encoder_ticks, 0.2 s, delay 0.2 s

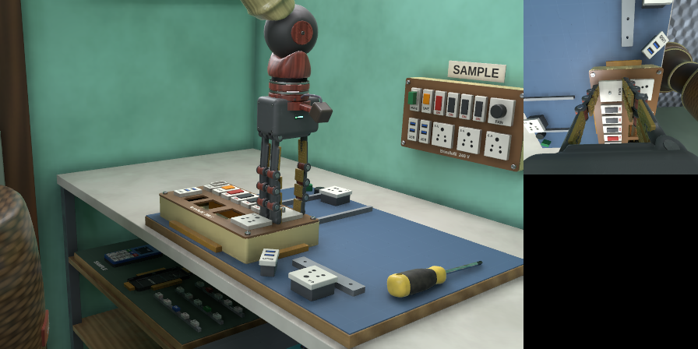R joints -9 14 35 91 1 39 -104, 574 90 85, 0 0 -100, -92 -39 0, 47. Torso joints 217. Camera 304 -818 380, 24 94 -25, 97 -24 2
1944,2210,2452,3082,2054,2493,860,47,217

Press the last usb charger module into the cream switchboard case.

1944,2195,2446,3089,2053,2506,861,62,217
